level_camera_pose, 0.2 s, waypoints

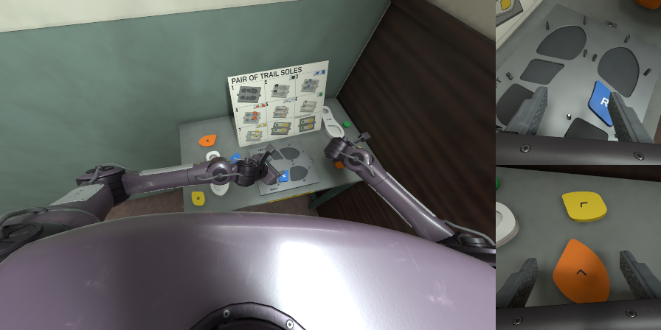R 423 621 362, 61 73 31, 46 0 -89, 87. L 111 596 297, 58 68 45, 61 0 -79, 65. Base. Camera 1533, 0 89 45, 100 0 0
R606655340561573531546500411087 L528649324558568545561500421065 B500500500

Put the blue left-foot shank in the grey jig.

L518649328545569556578500437065
